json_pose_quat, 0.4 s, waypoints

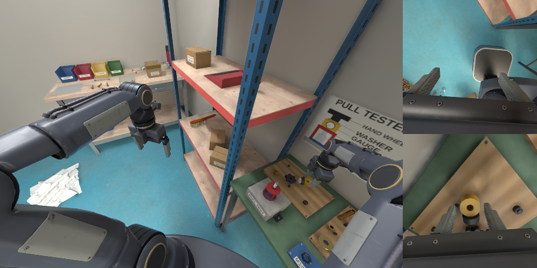R 568 -359 43, 0 0 -100, -100 -5 0, 52. L 331 314 267, 0 0 -100, 0 -100 0, 110. Base. Camera 52 27 666, 71 24 -66, 33 -95 0
{"right": {"position": [0.568, -0.359, 0.043], "rotation": [0.001, -0.723, 0.691, 0.001], "gripper": 0.052}, "left": {"position": [0.331, 0.314, 0.267], "rotation": [0.000, 1.000, 0.000, -0.001], "gripper": 0.110}, "base": [0.000, 0.000, 0.000]}

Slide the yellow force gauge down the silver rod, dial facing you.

{"right": {"position": [0.568, -0.359, 0.026]}}
